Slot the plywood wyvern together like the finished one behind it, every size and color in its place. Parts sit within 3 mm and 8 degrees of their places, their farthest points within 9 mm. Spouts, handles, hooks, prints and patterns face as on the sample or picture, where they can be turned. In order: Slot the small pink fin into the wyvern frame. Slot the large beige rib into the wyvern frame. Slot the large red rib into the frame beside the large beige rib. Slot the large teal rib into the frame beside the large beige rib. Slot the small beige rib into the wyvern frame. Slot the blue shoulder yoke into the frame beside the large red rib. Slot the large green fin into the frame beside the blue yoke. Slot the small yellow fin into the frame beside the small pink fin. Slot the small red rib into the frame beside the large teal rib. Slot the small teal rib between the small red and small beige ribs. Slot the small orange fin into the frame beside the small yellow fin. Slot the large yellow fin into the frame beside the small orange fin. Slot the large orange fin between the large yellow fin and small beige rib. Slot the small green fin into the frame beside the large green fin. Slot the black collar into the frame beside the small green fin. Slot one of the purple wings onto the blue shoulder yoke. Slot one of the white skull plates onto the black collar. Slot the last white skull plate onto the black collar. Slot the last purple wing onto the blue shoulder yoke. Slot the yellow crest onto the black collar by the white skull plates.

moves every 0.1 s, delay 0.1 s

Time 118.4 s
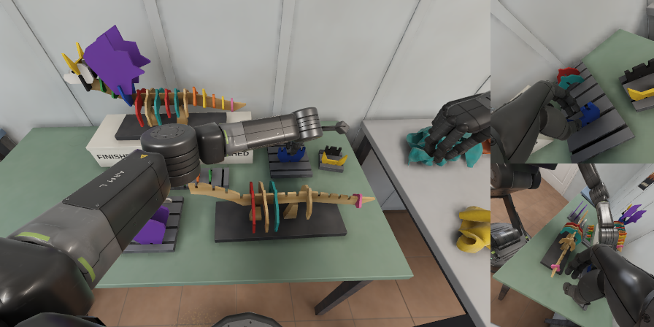C548 R601584332495600500400495494013t515533624i524561626m506561625r490540566l478539560e626543261 L537632383500600506503506400013t516467624i524439625m506440625r490459566l479461560e466576322 E514546

L499512499
L499511499t499498500i500502500m500502500
L499508499t499495500i500504500m500504500
L499504499i500505500m500504500
L498501499t500495500i500505500m500505500
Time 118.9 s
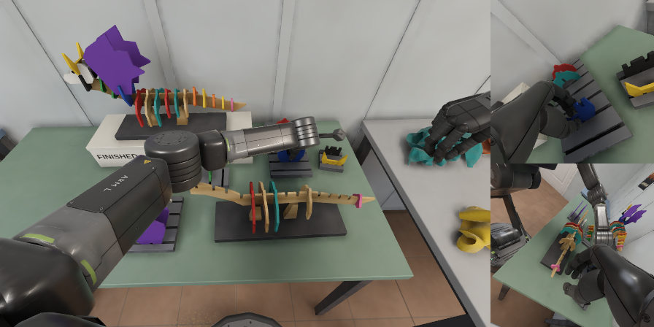C548 R601584332495600500400495494013t515533624i524561626m506561625r490540566l478539560e626543261 L537637384500600507503507400007t515464624i524443625m506443625r490459565l479461560e466578321 E514546

L498499499t500499500i500505500m500505500
L499496499t500501500i500505500m500505500
L499491499500501500500t501494498i499502499m500502499
L497480498500505500500t502483494i498505497m500504497r500500498l500500498
L495472495500510500500t503473489i497508496m499507495r500500497e482486508
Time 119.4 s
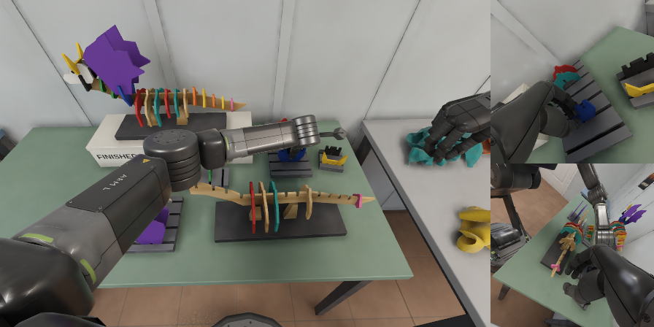C548 R601584332494600500400494494013t515533624i524561626m506561625r490540566l478539560e626543261 L537633383500600506500506400003t515463624i524446625m506446625r490459565l479461559e464577322 E514546

L491469489500514500500t503474489i498510495m499510494l501500497e471485509
L486471483500517500500t503477490i498512495m499511494r500500497e464486509
L482475478500519500500r500500497l501500497
L481479475500520500500
L480481473499520500500r500500497l500500498
